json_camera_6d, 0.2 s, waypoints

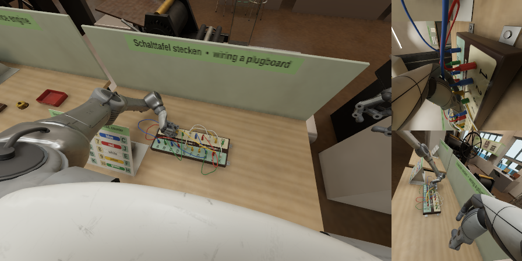R 477 -15 410, -15 61 78, -62 -67 40, 12, tips 16 30 122, 18 71 124, 7 47 80, -11 44 71. L -106 13 855, 81 45 37, 24 -83 50, 0, tips 18 -40 121, 20 -62 124, 7 -48 68, -11 -46 60. Base. Head 13 59. Camera 1609, 0 -51 -86
{"right": {"position": [0.477, -0.015, 0.410], "rotation": [-0.770, 0.420, -0.480, -0.619, -0.673, 0.405], "gripper": 0.012, "thumb": [0.016, 0.030, 0.122], "index": [0.018, 0.071, 0.124], "middle": [0.007, 0.047, 0.080], "ring": [-0.011, 0.044, 0.071]}, "left": {"position": [-0.106, 0.013, 0.855], "rotation": [-0.532, 0.316, 0.785, 0.241, -0.832, 0.499], "gripper": 0.000, "thumb": [0.018, -0.040, 0.121], "index": [0.020, -0.062, 0.124], "middle": [0.007, -0.048, 0.068], "ring": [-0.011, -0.046, 0.060]}, "base": [0.000, 0.000, 0.000], "head": [0.233, 1.030]}

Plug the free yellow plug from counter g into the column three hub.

{"right": {"position": [0.477, -0.015, 0.410], "rotation": [-0.770, 0.420, -0.480, -0.619, -0.673, 0.404], "gripper": 0.012, "thumb": [0.016, 0.030, 0.122], "index": [0.018, 0.071, 0.123], "middle": [0.007, 0.047, 0.079], "ring": [-0.011, 0.044, 0.071]}, "left": {"position": [-0.103, 0.008, 0.859], "rotation": [-0.531, 0.316, 0.786, 0.242, -0.833, 0.498], "gripper": 0.000, "thumb": [0.020, -0.061, 0.112], "index": [0.023, -0.041, 0.111], "middle": [0.007, -0.048, 0.068], "ring": [-0.011, -0.046, 0.061]}, "base": [0.000, 0.000, 0.000], "head": [0.232, 1.030]}
